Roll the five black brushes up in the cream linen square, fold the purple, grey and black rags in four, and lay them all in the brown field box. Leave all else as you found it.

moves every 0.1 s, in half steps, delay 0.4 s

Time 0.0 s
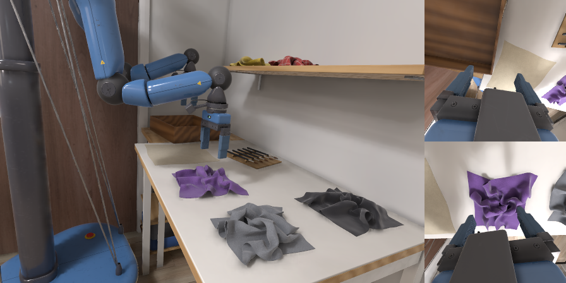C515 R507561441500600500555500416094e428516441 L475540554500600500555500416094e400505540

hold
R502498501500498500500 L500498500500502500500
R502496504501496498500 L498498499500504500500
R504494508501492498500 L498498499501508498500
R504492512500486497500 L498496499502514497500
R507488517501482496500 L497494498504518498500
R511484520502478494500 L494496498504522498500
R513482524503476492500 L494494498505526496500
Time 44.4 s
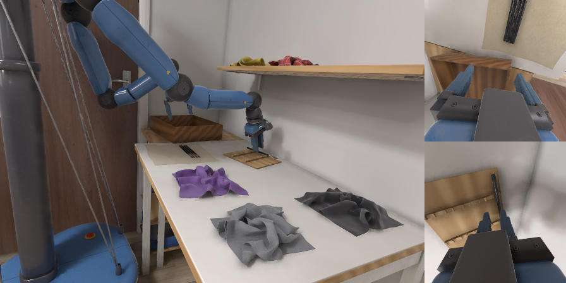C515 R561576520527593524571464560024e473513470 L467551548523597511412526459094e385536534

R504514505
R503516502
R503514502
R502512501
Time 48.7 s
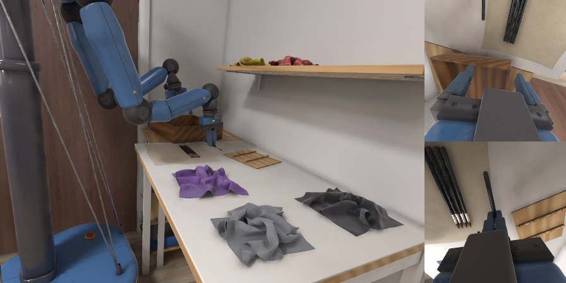C515 R504575515510599507586488549007e438535461 L467551548523597511412526459094e385536534

R452502495497504505500
R465502497498504503500
R478504499
R487506501
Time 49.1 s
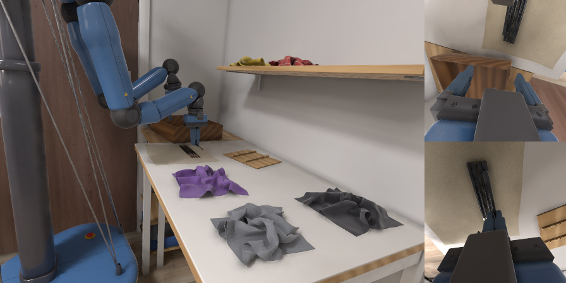C515 R488575513504600502589495545007e430538457 L467551548523597511412526459094e385536534

R490510500
R493514500
R493518500
R493518500
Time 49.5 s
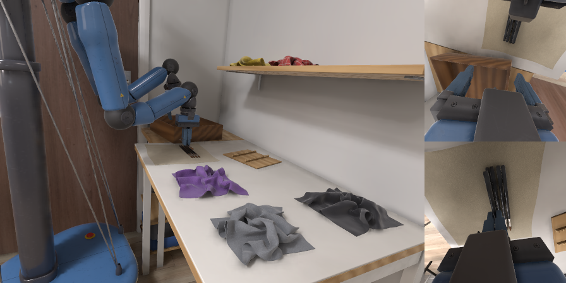C515 R478576512501600500591499542007e426539455 L467551548523597511412526459094e385536534

R496518499
R497514500
R497508500
R500504500
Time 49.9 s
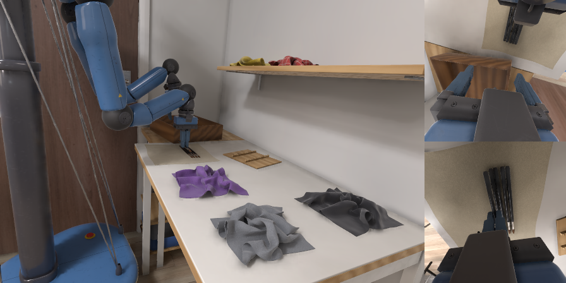C515 R476579512501600500591499542007e425539454 L467551548523597511412526459094e385536534

hold
hold
R500498500
hold
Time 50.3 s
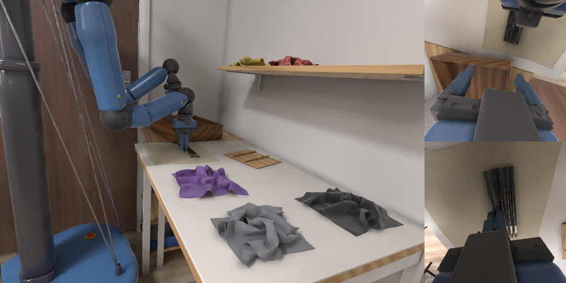C515 R475582512501600500591499542007e424540453 L467551548523597511412526459094e385536534

hold
R500500500499500502517
hold
R500500500500500500500
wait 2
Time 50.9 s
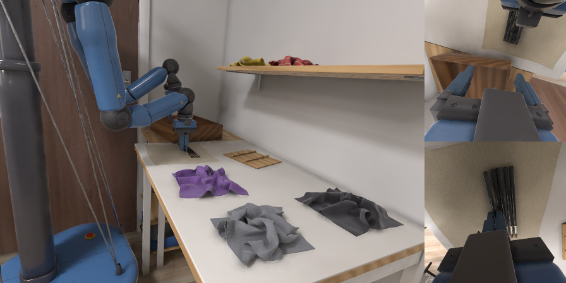C515 R476582512501600500591499542007e424540453 L467551548523597511412526459094e385536534

hold
hold
hold
hold
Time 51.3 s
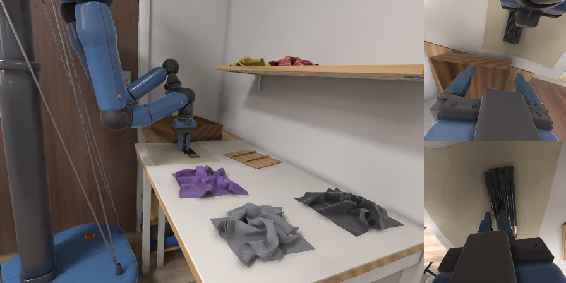C515 R476583512500600500591500542024e424540453 L467551548523597511412526459094e385536534

hold
hold
hold
R500492500 L504502498500500500460
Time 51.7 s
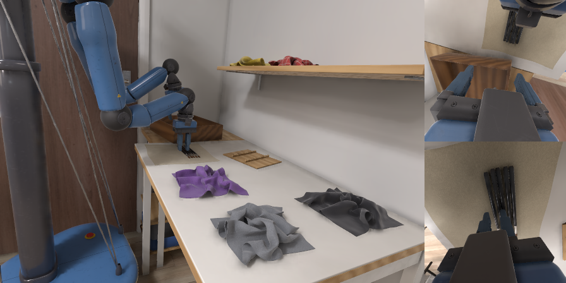C515 R476583512500600500591500542024e424540453 L467551548523597511412526459094e385536534

R501486498 L509504494500500500460
R504480498 L517504490500500500460
R507478497 L524506487
R508480496 L526510487500500500460
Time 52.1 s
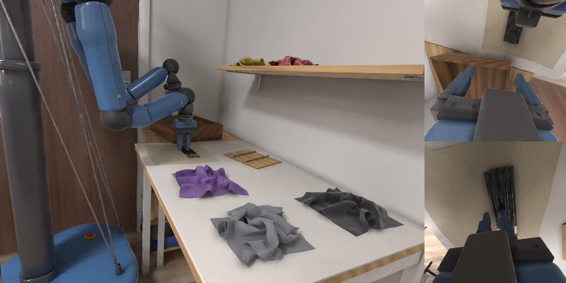C515 R476582512500600500591500542024e424540453 L467552548523597511412526459094e385536534

R511486495500500500504 L526512487500500500460
R520492492 L529516486498500503471
R531496490 L532522486497500508500
R548500487 L536532487494500513500
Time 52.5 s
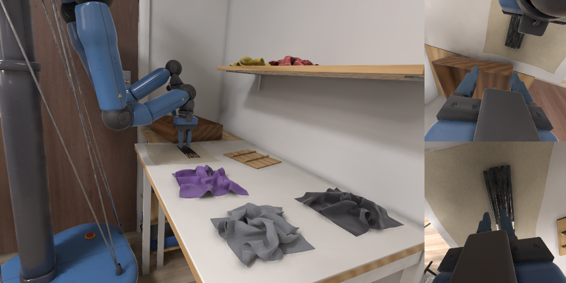C515 R476579512500600500591500542024e425539454 L470553546523597511412525459072e387535534

R562502485 L539540486490500517500
R566502483 L536542487491500520500
R563502483 L534544487491500520500
R554502486 L527542490491500516500
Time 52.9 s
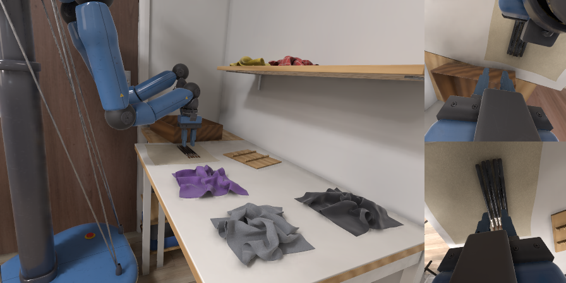C515 R482577510500600500591500542028e427539455 L478557543519598509411521459028e393533533

R541502490 L522538493495500511500
R527504492 L515536496
R516508494 L508534499
R511512498 L506536499
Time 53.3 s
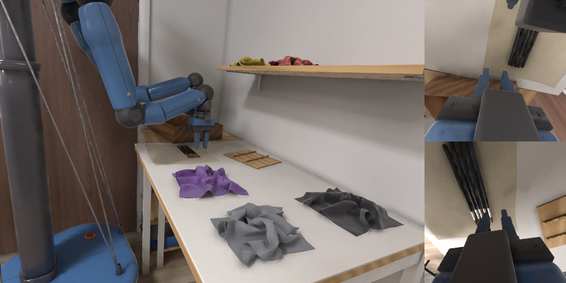C515 R495577507500600500591500542028e434537458 L485566541505600503410506458028e404526534

R510516497 L506536499
R510518497 L506532499
R508518499 L504528501
R506514499 L503522500
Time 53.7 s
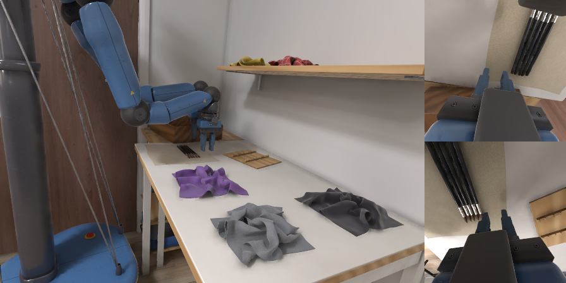C515 R502579505500600500591500542028e438536459 L489576540500600500409500458028e409523534

R501508498 L502512501
L500504500
R500500500 L500500500
hold
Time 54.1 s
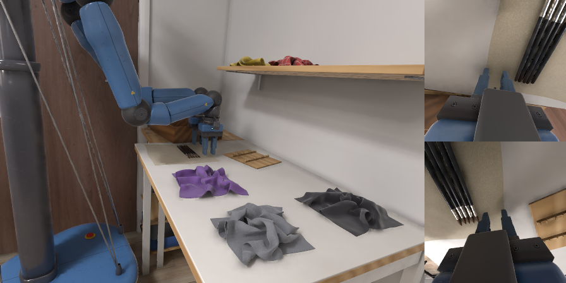C515 R504582505500600500591500542028e439536459 L490582539500600500409500458028e410522534

hold
L500500500
R500502500 L500502500
L500506500
R498502499 L500506500
R498502499 L500506500
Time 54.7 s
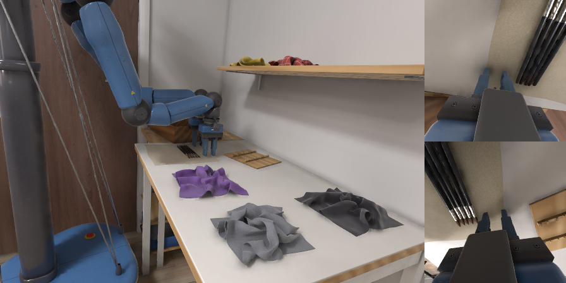C515 R504584505500600500591500542028e439536459 L490584539500600500409501458028e410522534

R500502500 L500506500
R500502500 L498508499
R500502500
R500504500
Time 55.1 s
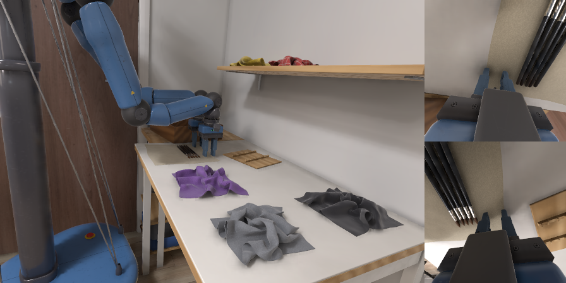C515 R504584505500600500591500542028e439536459 L490585540500600500409500458028e410522534

L500506500
R502502501500500500495 L498506499500500500493
R502502501
R500504500
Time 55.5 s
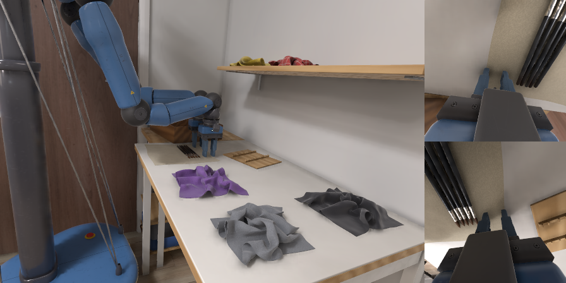C515 R504585505501600500591500542028e439536459 L490585540501600500409501458028e410522534

R500504500500498500504
R500504500500500500509 L499506502
hold
R500506500500500500495 L499506502500500500495
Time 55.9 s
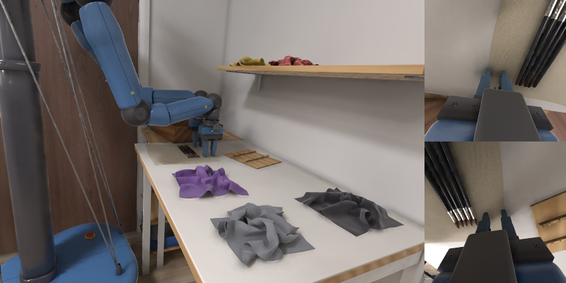C515 R504585505501600500591500542023e439536459 L490585539501600500409501458022e410522534

hold
hold
hold
L500508500
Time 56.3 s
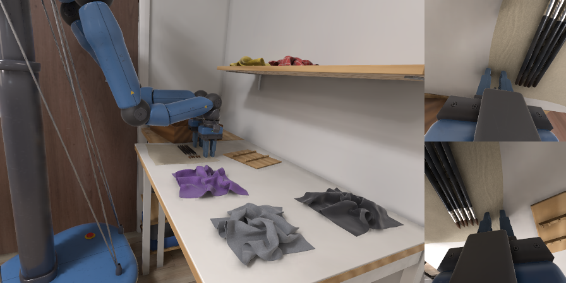C515 R504585505501600500591499542022e439536459 L490585539501600500409501458017e410522534

hold
R500508500499500502493 L499506502500500500493
hold
R500506500
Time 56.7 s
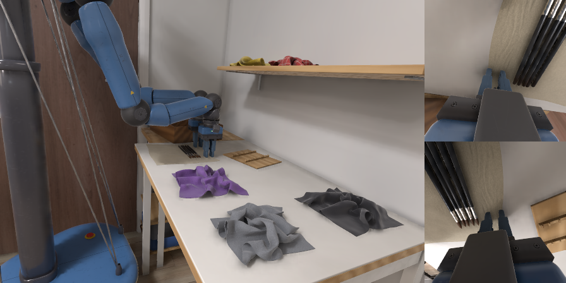C515 R504585505501600500591499542017e439536459 L490585539501600500409501458017e410522535

L500508500
hold
hold
R500506500500500500497 L500506500499500502496
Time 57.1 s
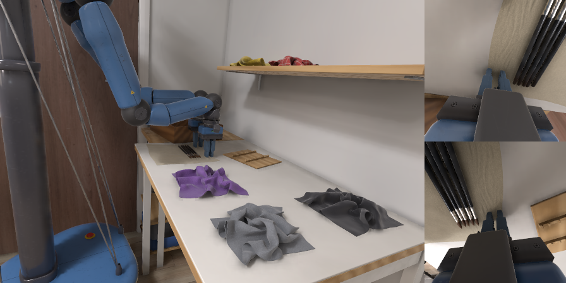C515 R504585505500600500591500542010e439536459 L490585539501600500409501458017e410522535

hold
hold
hold
R498508499499500502495 L497508500500500500495
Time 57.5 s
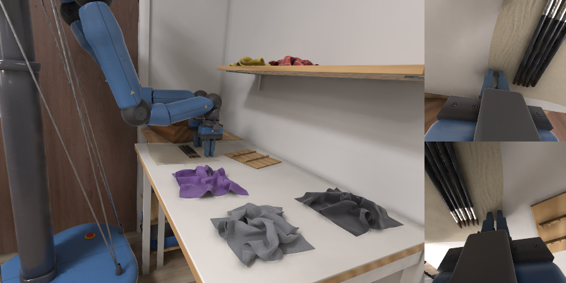C515 R504585505501600500591500542010e439536459 L490585539501600500409501458006e410522535

hold
R498506499
hold
hold
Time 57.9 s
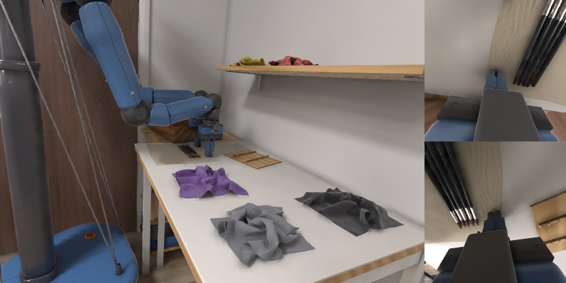C515 R504585505501600500591499542000e439536459 L490585539501600500409501458000e411522535

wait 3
R498504499 L497504500
R497498498502500501500 L496500499
R497492498 L496492499500498503500
R497486498 L497486498
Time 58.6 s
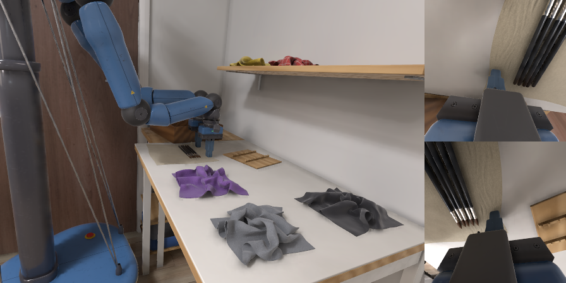C515 R504585505501600500591500542000e439536459 L490585539501600500409501458000e410522535

R498484499 L497484498
R498488499 L496488499
hold
L500500500
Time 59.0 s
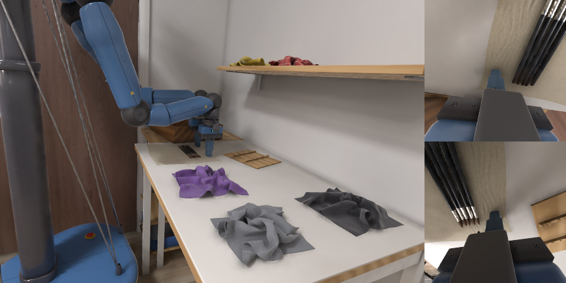C515 R504585505500600500591500542000e439536458 L490585539500600500410500457000e410523534

hold
hold
R500500500500500500540 L500498500500500500540
R501498498500504500540 L499498502500498500540
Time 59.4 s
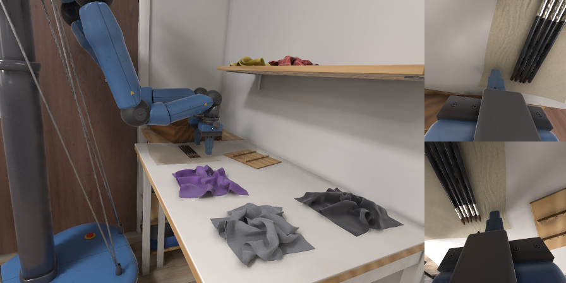C515 R503582504500600501591500542000e439536458 L489582539500600500410500457000e410523534

R502498497500506500540 L499498504500494500540
R503498495500508500540 L499498504500490500540
R505498493499512502540 L501498506500488500540
R507498493499514502540 L500498507500486500529
R507498493500516500527 L500498507500484500500
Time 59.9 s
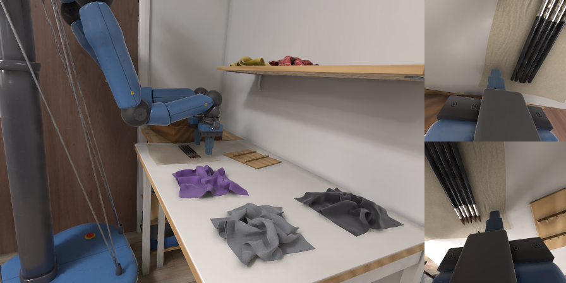C515 R504582504500600500591500541000e439536458 L489582539500600500410500456004e410523534

R505498493500518500500 L500498507500482500500
R505498493500518500500 L500496507500482500500
R506498495500518500500 L501496506500482500500
R504498498500520500500 L500498503500482500500
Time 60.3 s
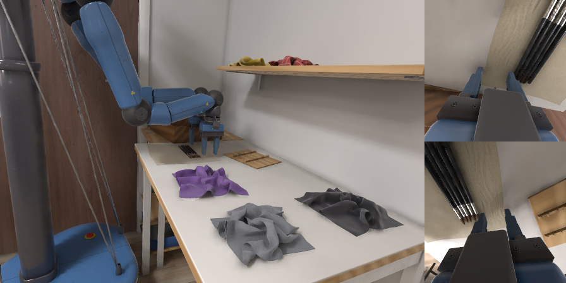C515 R505582503499600500594501534049e440535459 L489582541500600500414500449062e410522535

R503500500500520500500 L500500503500482500500
R503500500500520500500 L500500503500480500500
R503500500500522500500 L502500501498478499500
R500498500500524500500 L502500501500474500500
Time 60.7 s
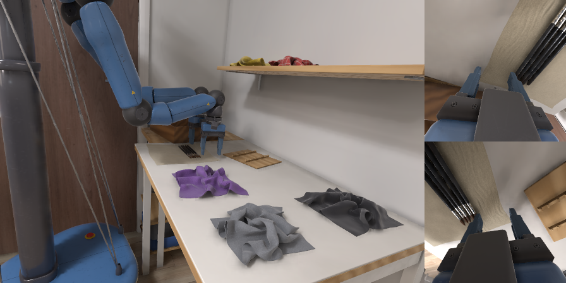C515 R506581502499600500598501522061e440535458 L489581542499600500421500439062e410522536

R500498500500528500500 L502500501500472500500
R502500501500530500500 L502498501500470500500
R503500500500532500500 L502500501500468500500
R502500501500534500500 L502500501500466500500
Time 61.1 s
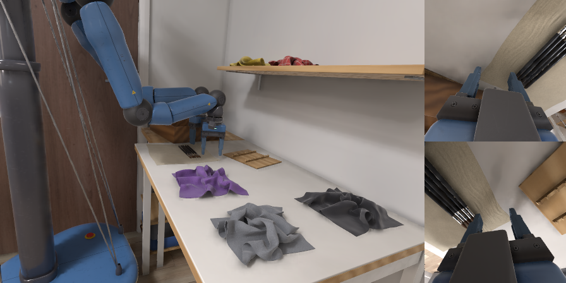C515 R507581502499600500600501504061e441535458 L490581543500600500433500426062e410522536

R502500501500534500500 L502500501500466500500
R502500501500534500500 L502500501500466500500
R502500501500536500500 L502500501500464500500
R502500501500536500500 L502500501500464500500
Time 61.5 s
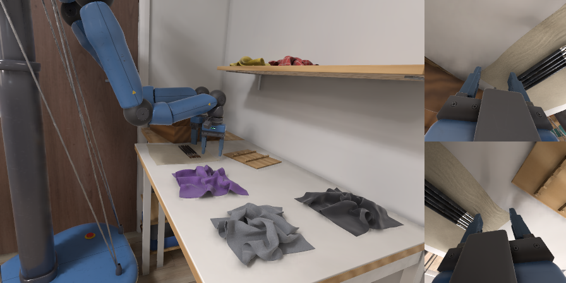C515 R507581502499600500598501481061e441535458 L490581543500600500451500413062e411522536

R502500501500536500500 L502500501500464500500
R503500500500534500500 L500500503500466500500
R501500498500532500500 L500500503500468500500
R500500500500532500500 L500500500500468500500
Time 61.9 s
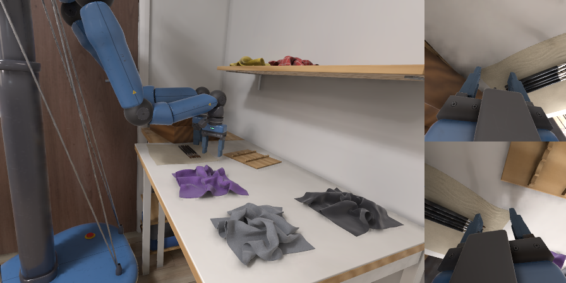C515 R508582502499600501590501456061e441535459 L491581543500600500477500403062e411521536

R500500500500530500500 L500500500500470500500
R502500501500526500500 L500500500500474500500
R502500501500524500500 L502502501500476500500
R500500500500522500500 L502502501500478500500
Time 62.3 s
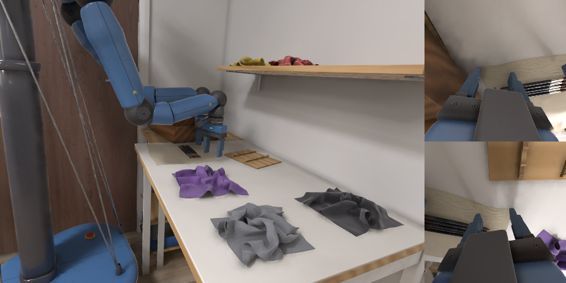C515 R508582502500600501575501434061e442535459 L491582544500600500503500400062e412521536

R500502500500518500500 L500500500500482500500
R500504500500514500500 L500500500500484500500
R500504500500514500500 L500504500500486500500
R498506499500512500500 L500508500500488500500
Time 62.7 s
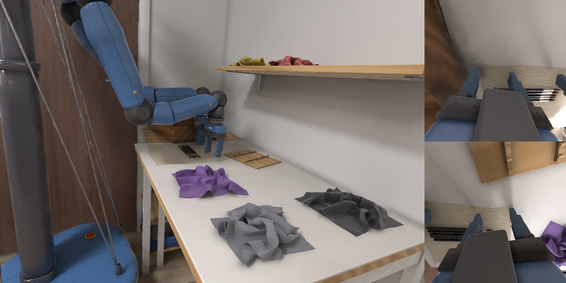C515 R508582502500600501559501419061e442535459 L491582544500600500524500403062e412521536

R498508499500510500500 L498508499500490500500
R500506500500508500500 L498506499500492500500
R500504500 L500506500
R500502500500502500500 L500502500501498498500
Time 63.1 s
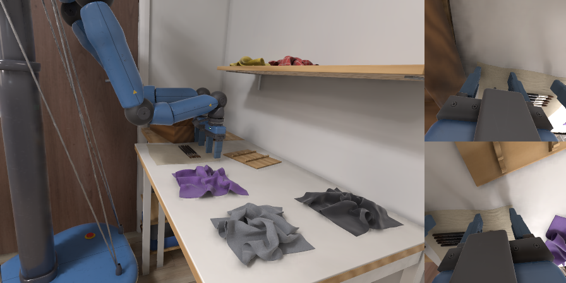C515 R508583502500600501548501413061e442535459 L491583544500600500536500407062e412521537

hold
hold
hold
R500500503 L502502501
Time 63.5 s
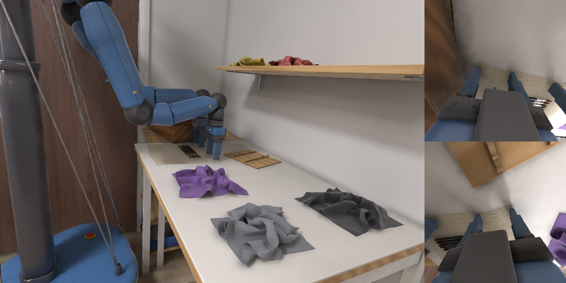C515 R508584502500600501543501410061e442535459 L491584544500600500542500409062e412521537

R502504504 L506506502
R503506502 L507508500
R502506501 L503508500
R500506500 L500508500
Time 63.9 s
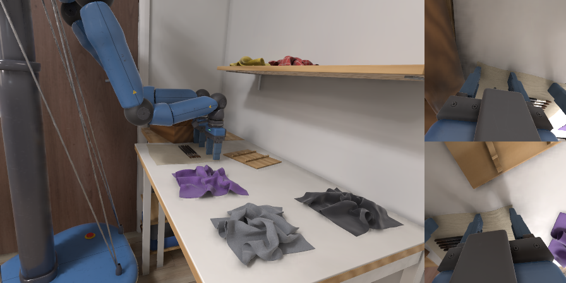C515 R508584502500600501543501410061e442535459 L491584544500600500542500409062e412521536

R500506500 L500510500
R500508500500500500500
hold
R500508500500500500495 L500508500499500502494
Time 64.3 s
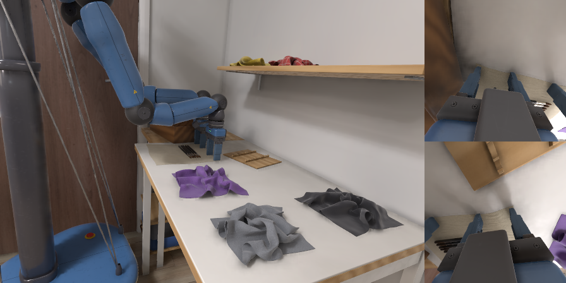C515 R509585503500600500543501410062e442535459 L492585544500600500542500409062e413520537

hold
hold
L498510499
hold
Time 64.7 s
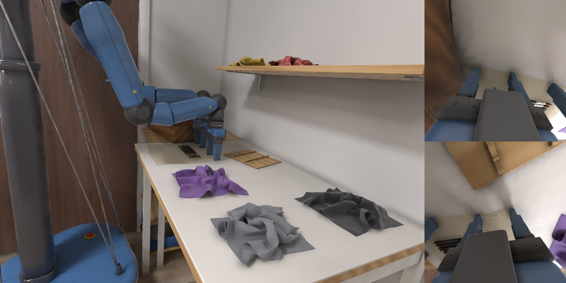C515 R509585503501600500543500410061e442535459 L492585544500600500542500409062e413520537

hold
R499508502500500503494 L498510499500500500495
hold
R498508503500500500494 L500510497499500502494
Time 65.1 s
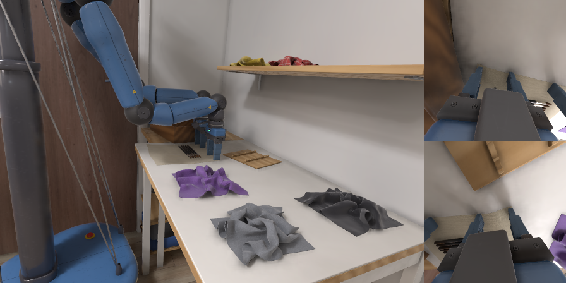C515 R509585503501600500543500410057e442535459 L492585544500600500542500409057e413520537

L501510496
R498508503502500501495 L501510496500500500494
R498508503 L501510496
R498508503499500502494 L500510497499500502495
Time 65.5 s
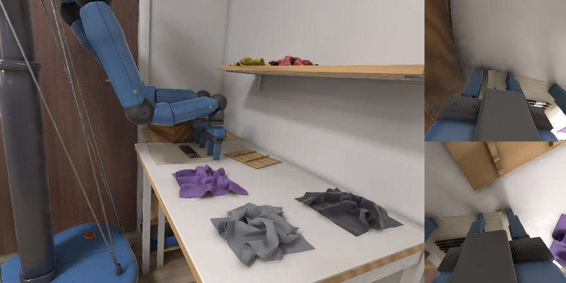C515 R509585503500600500543500410051e442534459 L493585544501600500542500409052e413520536

R497508505 L501510496
R497508505502500501495 L501510496500500500494
L501510496
R496508502500500500495 L501512496499500502495
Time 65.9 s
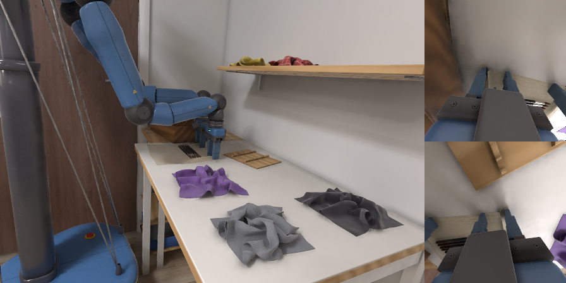C515 R508585504501600500543500410036e442535459 L493585543501600500542500409036e414519536

hold
R498510503500500503494 L501512496500500500494
R498510503
R498510503500500500495 L499512494499500502495
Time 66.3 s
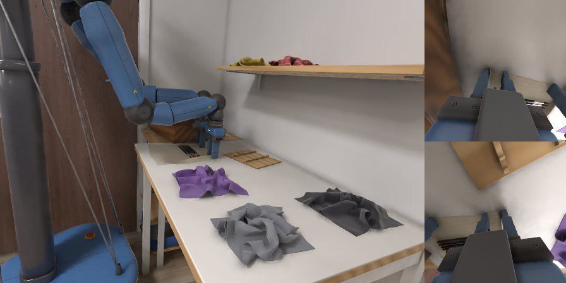C515 R508585504501600501543500410026e442534460 L493585542500600500542500409026e414519536

R497510505
R497510505500500503494 L501512496500500500495
L501510496
R498510503500500500497 L501512496499500502497
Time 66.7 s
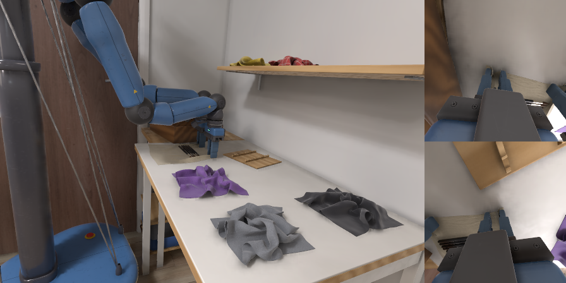C515 R508585505500600500543500410016e442534460 L494585541500600500542500409016e415519536

L501512496
R496510502499500502495 L501512496500500500495
R495510504 L501510496
R497510505
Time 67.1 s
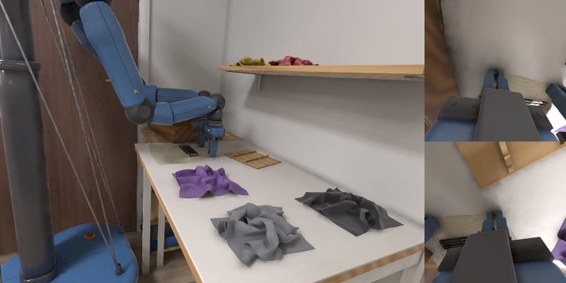C515 R507585506500600501543500410006e442534460 L494585541501600500542500409007e415518535

R498510503502500501500 L501510496
R498510503
R497510500
hold
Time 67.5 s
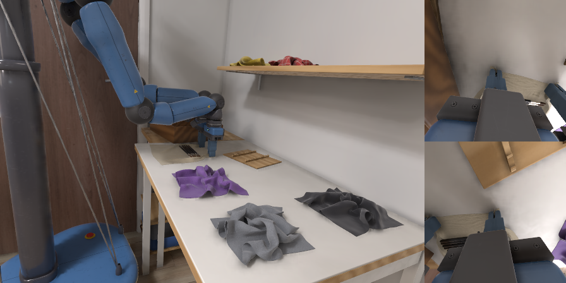C515 R507585507500600500543500410002e442534461 L494585540500600500542500409003e415518535

hold
hold
R497504498500502500500 L497506498498500499500
R496498499501502498500 L495500497500500497500
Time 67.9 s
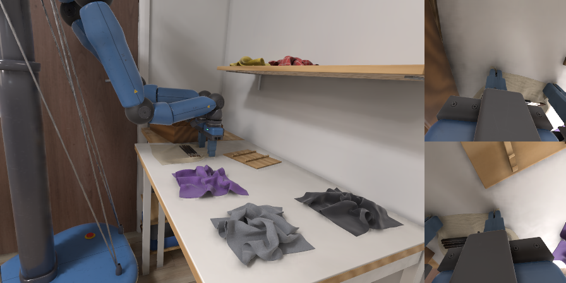C515 R507585507501600501543500410002e442534461 L495585540500600500542500409003e415518535

R494488498503500495500 L492490494502500494500
R492478497503500492500 L489478495503502492500
R489474495504502491500 L487472494504502491500
R487476494505502489500 L486474492505500489500
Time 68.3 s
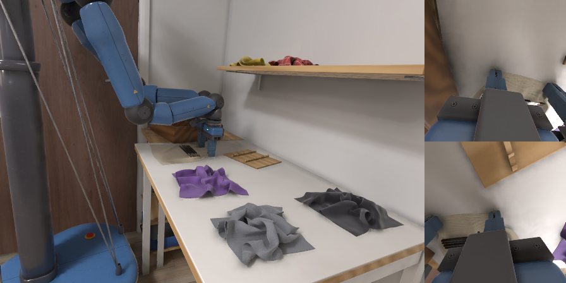C515 R507585507501600501543500410002e442535461 L495585539501600500543500409003e415519535

R487478494506500487500 L481478492506500487500
R483480493505500486500 L480480491506500487500
R478480489506500485500 L476482488508500486500
R475482490509500484500 L470484486509500484500
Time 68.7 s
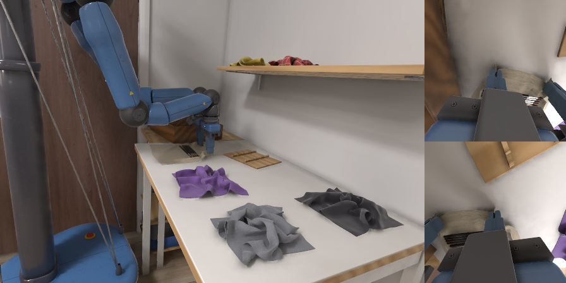C515 R505581506507600504542501409002e438536458 L492581538508600502542499409003e409523534

R474486489510500483500 L469486485508500481500
R473490486508500481500 L469490485508500481500
R473496486508500481500 L470496486508500481500
R472502488508500481500 L472502488508500481500
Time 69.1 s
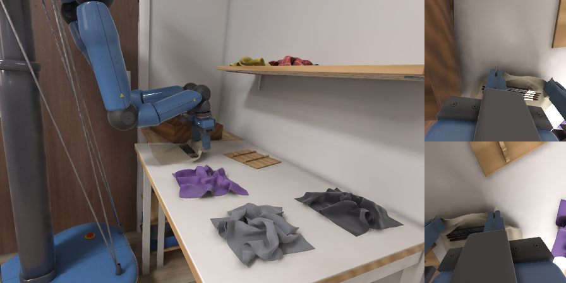C515 R501576505518598509542500409002e430539453 L487576536518598508542499409003e399530531

R472504488509500480500 L472504488509500480500
R470504486509500480500 L472506485509500480500
R473504486508500481500 L473506486508500481500
R474508489508500481500 L474506489510500483500
